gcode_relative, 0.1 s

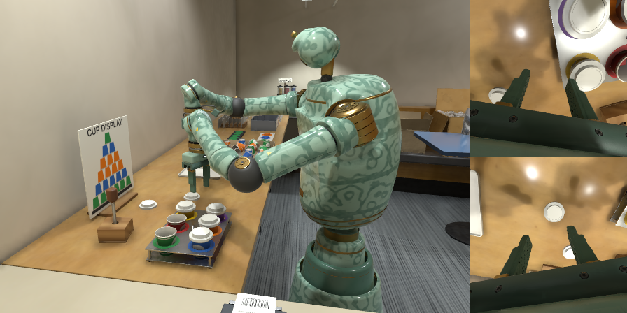R 540 -128 198, 0 0 -100, -24 97 0, 55. L 509 63 117, 1 -1 -100, 61 79 0, 55. Base. Camera 417 1108 518, -2 -96 -28, -100 3 -1

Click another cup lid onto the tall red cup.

M100 (base) 8.1 -8.0 -1.9
